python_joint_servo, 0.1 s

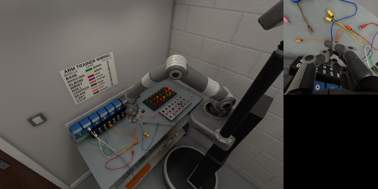R joints -50 49 -19 96 -141 -46 96, 519 353 169, -3 4 -100, -38 93 5, 0, tips 0 -3 173, 30 -11 171, 0 16 181, -30 -11 171. Torso joints 966. Base. Camera -53 759 1084, 56 -49 -67, -68 -74 -2
arm.servo_j([-0.873, 0.851, -0.324, 1.674, -2.463, -0.810, 1.682])
arm.gripper.move(0.000)
arm.move_thumb(0.000, -0.003, 0.173)
arm.move_index(0.030, -0.011, 0.171)
arm.move_middle(0.000, 0.016, 0.181)
arm.move_ring(-0.030, -0.011, 0.171)
torso.move(0.966)
base.move(0.000, 0.000, 0.000)

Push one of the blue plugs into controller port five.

arm.servo_j([-0.832, 0.945, -0.329, 1.587, -2.454, -0.803, 1.650])
arm.move_thumb(0.000, 0.016, 0.161)
arm.move_middle(0.000, -0.014, 0.167)
